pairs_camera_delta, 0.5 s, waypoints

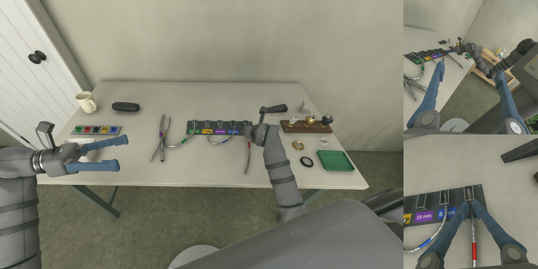R 230 -26 815, 1 -12 99, 100 1 -1, 7. L -236 48 470, 97 -13 20, 24 44 -87, 124. Camera 624, 0 -66 -75

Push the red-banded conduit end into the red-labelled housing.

R: position x=+0 y=-3 z=+3 rotation rx=+0.4 ry=+0.0 rz=+0.1 grip=-7 | L: position x=+0 y=+0 z=+0
